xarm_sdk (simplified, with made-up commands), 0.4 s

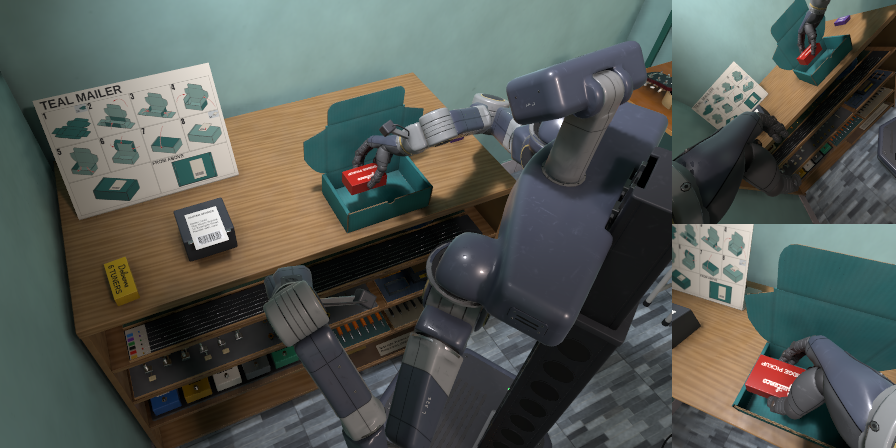R 452 -83 959, 19 43 -88, 87 -50 -5, 50, tips 15 13 124, 24 77 125, 7 78 125, -10 43 55, -22 42 51. L 309 345 1039, 7 -6 -100, -70 71 -9, 59, tips 15 -10 124, 24 -84 125, 7 -84 125, -10 -40 67, -21 -38 59. Base. Camera -30 731 1839, 38 -55 -75, -82 -58 1
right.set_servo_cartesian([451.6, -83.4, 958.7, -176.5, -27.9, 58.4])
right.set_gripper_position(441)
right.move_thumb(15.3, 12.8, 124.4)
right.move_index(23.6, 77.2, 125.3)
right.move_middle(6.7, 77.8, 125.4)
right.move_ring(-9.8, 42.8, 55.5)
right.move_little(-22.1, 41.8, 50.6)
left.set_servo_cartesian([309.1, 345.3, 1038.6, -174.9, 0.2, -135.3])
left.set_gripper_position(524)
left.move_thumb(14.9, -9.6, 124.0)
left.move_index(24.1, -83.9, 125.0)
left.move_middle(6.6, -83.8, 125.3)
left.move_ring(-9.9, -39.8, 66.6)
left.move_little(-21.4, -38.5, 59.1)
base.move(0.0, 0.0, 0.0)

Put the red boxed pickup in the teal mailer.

right.set_servo_cartesian([453.7, -85.7, 923.3, -176.5, -27.9, 58.4])
right.set_gripper_position(309)
right.move_thumb(17.3, 34.6, 120.5)
right.move_index(22.6, 66.3, 124.1)
right.move_middle(6.4, 67.1, 123.0)
right.move_ring(-9.9, 43.0, 55.2)
right.move_little(-21.5, 40.9, 51.2)
left.set_servo_cartesian([309.6, 345.9, 1038.2, -174.9, 0.2, -135.3])
left.set_gripper_position(523)
left.move_thumb(14.9, -9.7, 124.0)
left.move_middle(6.6, -83.6, 125.3)
left.move_ring(-10.0, -40.0, 67.0)
left.move_little(-20.9, -38.5, 58.9)
base.move(0.2, 0.0, 0.0)
